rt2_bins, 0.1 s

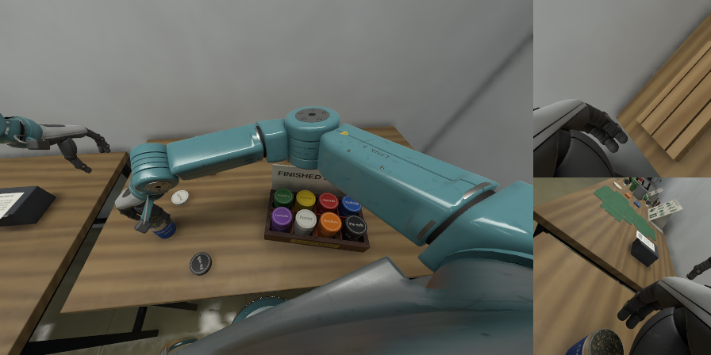R 436 182 90, 0 0 -100, 50 87 0, 68, tips 15 5 124, 21 88 125, 4 88 126. L 658 316 143, 0 0 -100, -92 38 0, 65, tips 15 -7 125, 22 -87 125, 4 -86 125. Base. Head -20 51. Camera 140 -26 515, 58 -22 -78, -35 -94 0

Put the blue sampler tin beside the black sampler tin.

0 128 129 125 128 128 128 74 128 128 128 128 128 128 128 128 128 128 128 128 128 128 128 83 128 128 128 128 128 128 128 128 128 128 128 128 128 128
